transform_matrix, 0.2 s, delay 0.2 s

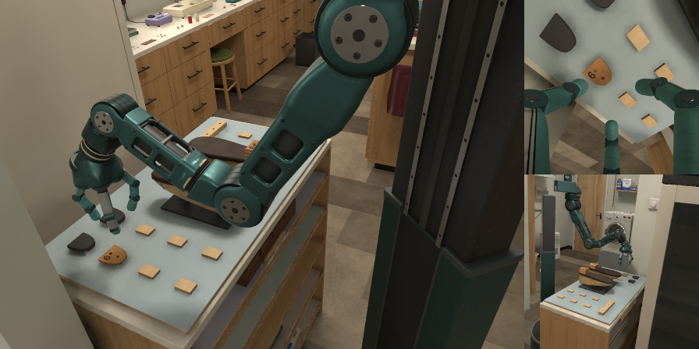R 456 -299 130, -1 1 -100, -88 47 1, 66, tips 0 -41 153, 36 21 152, -36 21 152. Base. Camera 351 427 664, -24 -79 -57, -94 33 -5
matrix: -0.474 -0.880 -0.008 0.456 -0.880 0.474 0.010 -0.299 -0.005 0.012 -1.000 0.130; gripper: 0.066; thumb: 0.000 -0.041 0.153; index: 0.036 0.021 0.152; middle: -0.036 0.021 0.152
base: 0.000 0.000 0.000

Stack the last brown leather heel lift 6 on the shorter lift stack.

matrix: -0.459 -0.889 0.001 0.483 -0.889 0.459 0.009 -0.296 -0.008 0.004 -1.000 0.058; middle: -0.037 0.021 0.152
